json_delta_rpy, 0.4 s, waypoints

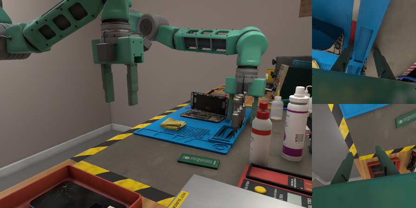R 376 -169 124, 0 0 -100, 100 0 0, 61. L 579 161 8, -3 -10 -99, 100 1 -3, 56. Camera 701 -514 228, -54 81 -23, 84 54 -4

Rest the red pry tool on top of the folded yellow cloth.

{"right": {"position": {"x": -0.1, "y": 0.2, "z": 0.0}}, "left": {"position": {"x": -0.2, "y": 17.6, "z": -1.6}, "rotation": {"roll": 6.2, "pitch": 0.2, "yaw": -0.5}}}
